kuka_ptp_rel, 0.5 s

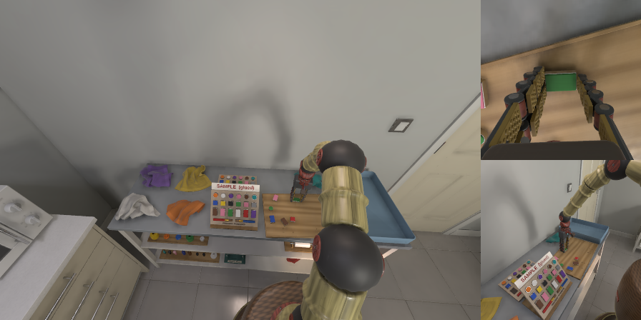R joints 28 30 38 74 0 38 -2, 585 -291 837, 0 0 -100, -44 -90 0, 41. Torso joints 246. Base. Camera 59 169 1743, 70 -16 -69, -22 -98 0

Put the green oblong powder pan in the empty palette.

PTP_REL {A1 -4.55, A2 -1.94, A3 -1.18, A4 0.56, A5 -0.52, A6 2.40, A7 21.05}
GRIP(35.4)
